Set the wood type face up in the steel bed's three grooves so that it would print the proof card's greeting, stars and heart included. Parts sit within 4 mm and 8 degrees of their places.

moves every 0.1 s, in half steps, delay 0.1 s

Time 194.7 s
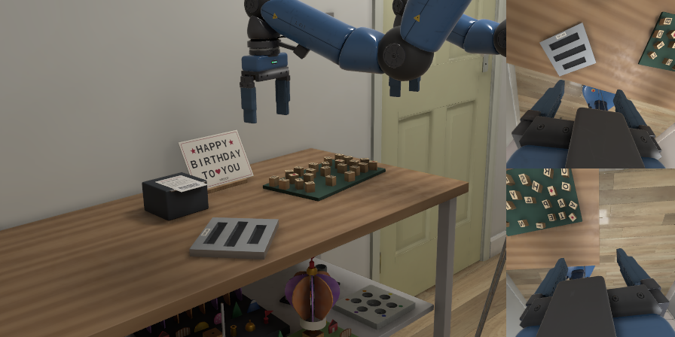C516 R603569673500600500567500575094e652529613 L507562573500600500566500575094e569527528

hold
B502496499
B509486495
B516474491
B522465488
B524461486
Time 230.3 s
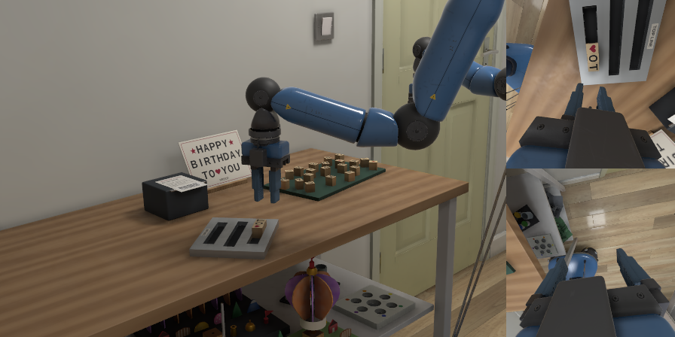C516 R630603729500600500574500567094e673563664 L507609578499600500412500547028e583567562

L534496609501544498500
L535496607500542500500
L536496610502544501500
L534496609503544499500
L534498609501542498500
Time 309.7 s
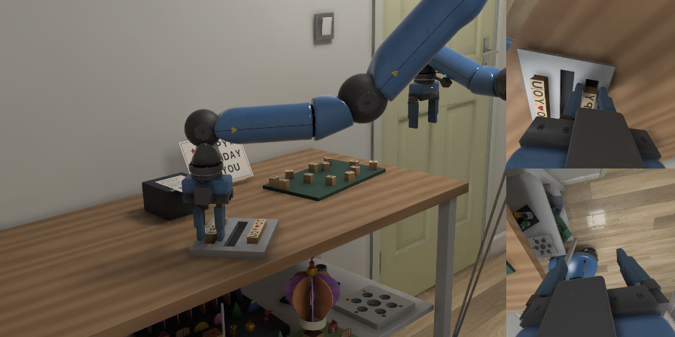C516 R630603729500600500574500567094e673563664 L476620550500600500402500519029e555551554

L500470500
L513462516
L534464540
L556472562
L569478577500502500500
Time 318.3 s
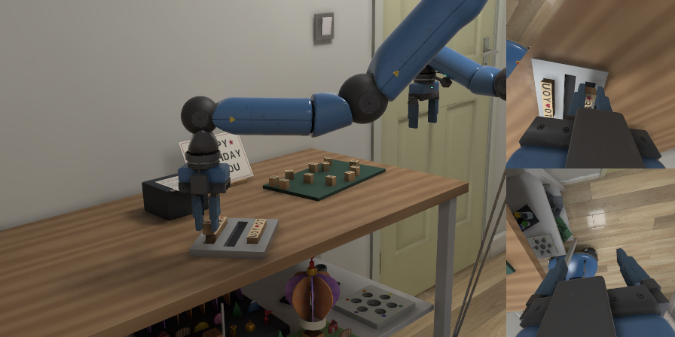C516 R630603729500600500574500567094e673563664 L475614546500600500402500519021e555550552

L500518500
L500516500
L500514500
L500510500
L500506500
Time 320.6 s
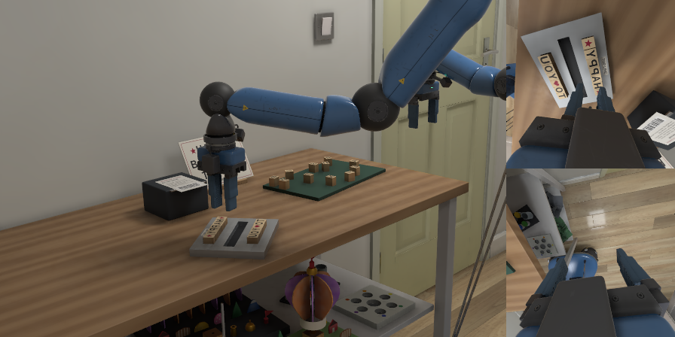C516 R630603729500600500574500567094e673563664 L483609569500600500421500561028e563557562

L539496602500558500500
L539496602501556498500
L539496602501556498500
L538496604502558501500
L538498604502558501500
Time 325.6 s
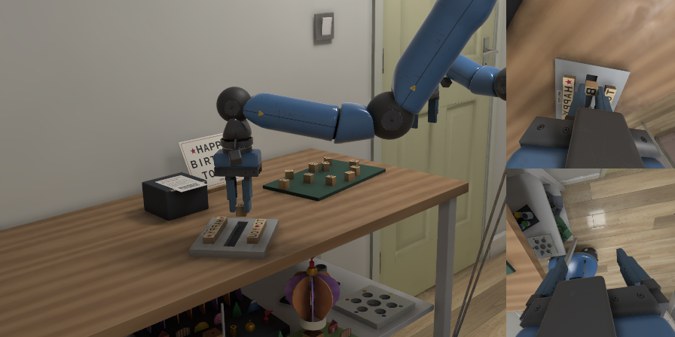C516 R630603729500600500574500567094e673563664 L491613571500600500598500481021e570561562

L502500501
hold
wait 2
L499512502
L501524503
L501524503
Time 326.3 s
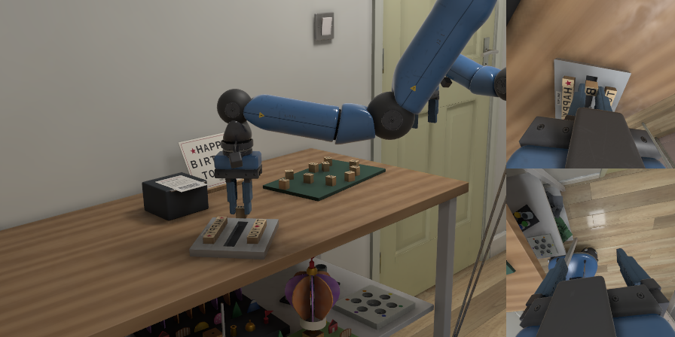C516 R630603729500600500574500567094e673563664 L491615571500600500598500481021e570561562

L500518500
L500516500
L500514500
L501510503
L502506505
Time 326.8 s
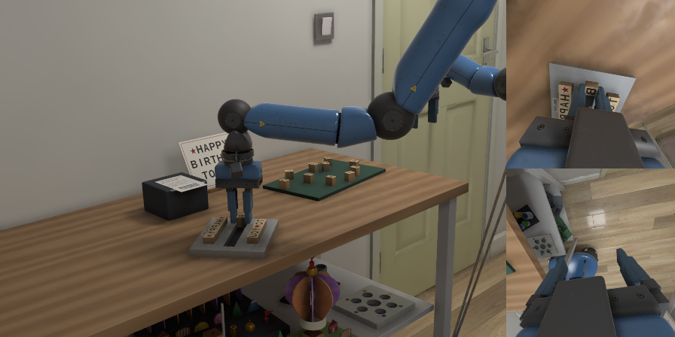C516 R630603729500600500574500567094e673563664 L491620571500600500598500481021e570561562

L501504503
hold
hold
L500502500500500500510
L500502500500500500507
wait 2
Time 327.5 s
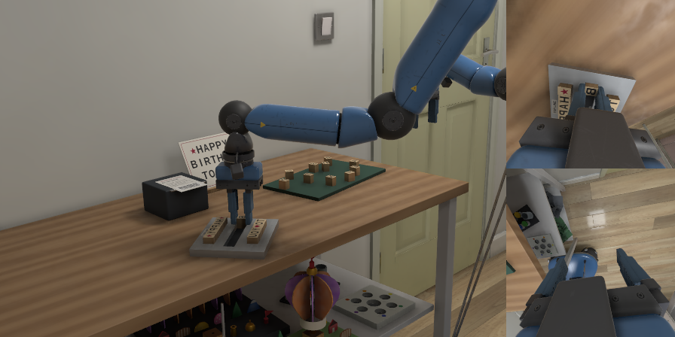C516 R630603729500600500574500567094e673563664 L491620572500600500598500481022e571562562

hold
L500498500
L502486501
L502468501
L505460515500498500500
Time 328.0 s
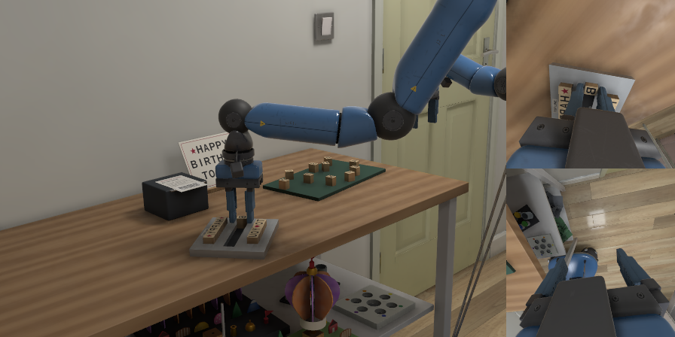C516 R630603729500600500574500567094e673563664 L491618572500600500598500481028e571562562

L514460542500496500500
L525466569500494500500
L532474591500490500500
L535482601500490500500
L535490601501490498500
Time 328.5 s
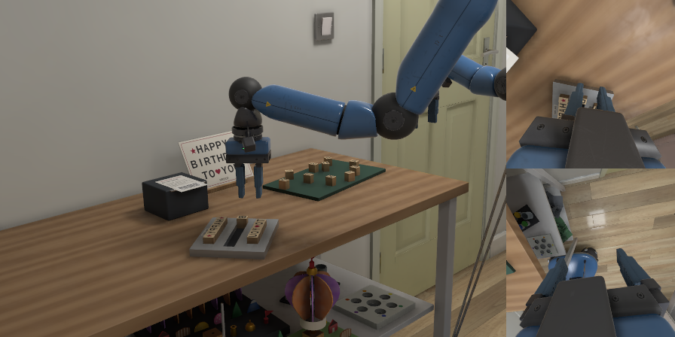C516 R630603729500600500574500567094e673563664 L497609589500600500599500487028e573563567

L535494601501490498500
L535494601500492500500
L537494601500492500500
L537496601502490501500
L535496601502490501500
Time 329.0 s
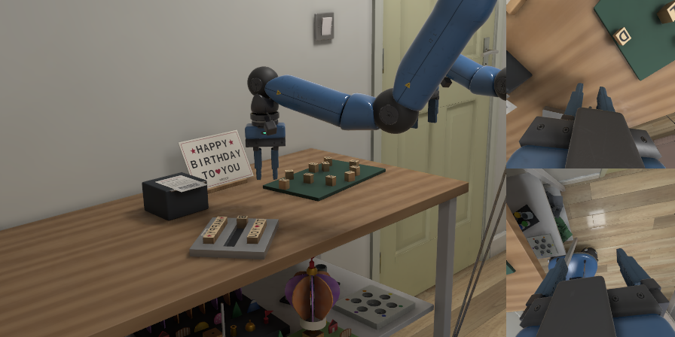C516 R630603729500600500574500567094e673563664 L507608617500600499600500496028e576562578

L537496601501490498500
L537498601501490498500
L535502601500492500500
L531508595502492501500
L529514581502492501500
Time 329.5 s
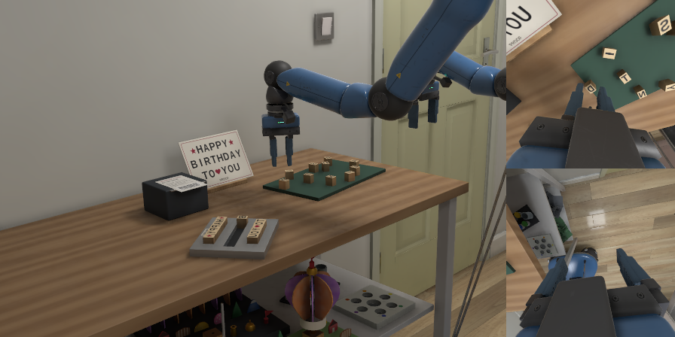C516 R630603729500600500574500567094e673563664 L517608645500600499600500505028e576557591

L523516560502494501500
L515516540500496500500
L507510522
L502504507
hold
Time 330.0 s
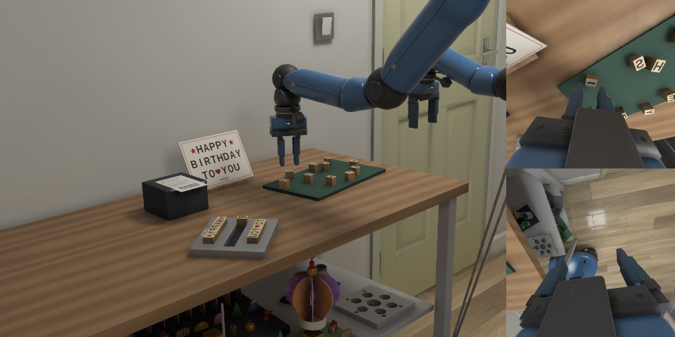C516 R630603729500600500574500567094e673563664 L522612658500600499600500510028e576553599

hold
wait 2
L501516498
L501530498
L501532498
L500524500
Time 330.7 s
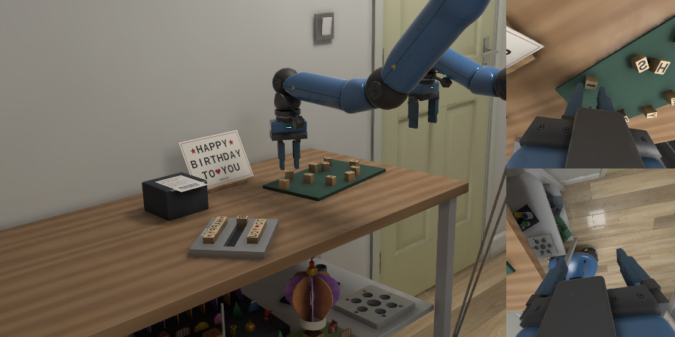C516 R630603729500600500574500567094e673563664 L522615658500600499600500510028e576553599

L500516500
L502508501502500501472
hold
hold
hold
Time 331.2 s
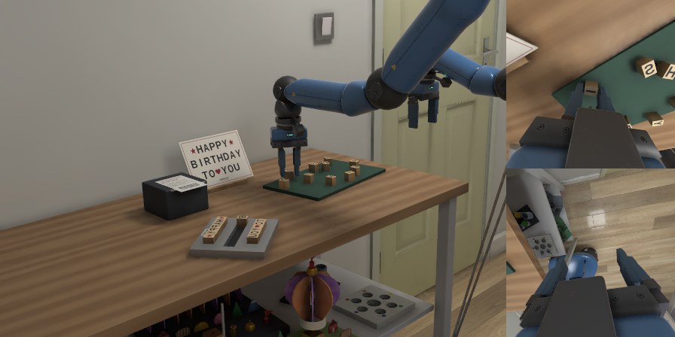C516 R630603729500600500574500567094e673563664 L522619658500600500600500510028e576553599

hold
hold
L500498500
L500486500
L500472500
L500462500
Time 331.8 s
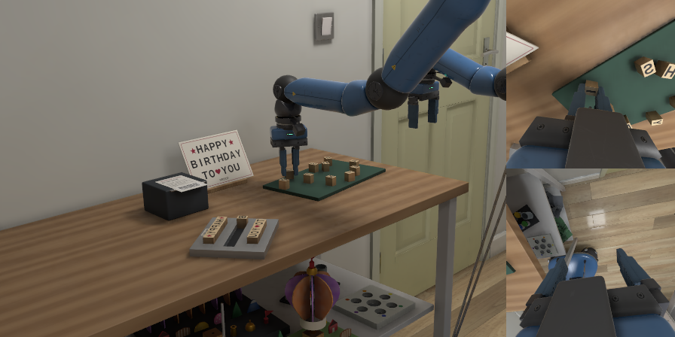C516 R630603729500600500574500567094e673563664 L522619658500600500600500510021e576553599

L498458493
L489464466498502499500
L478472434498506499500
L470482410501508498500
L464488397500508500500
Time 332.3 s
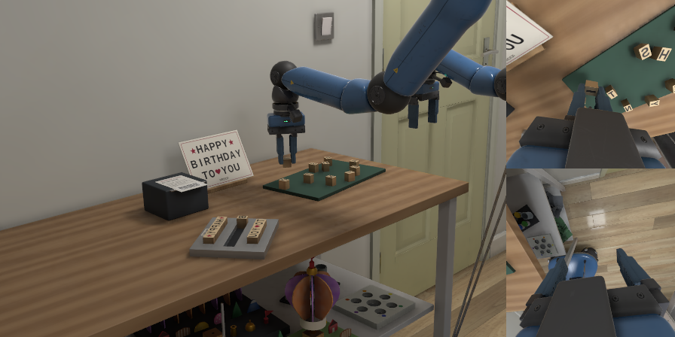C516 R630604729500600500574500567094e673563664 L519608651500600500600500507022e576556595

L463494392500510500500
L463498392500510500500
L463500392498510499500
L463500392498510499500
L463500392499508502500
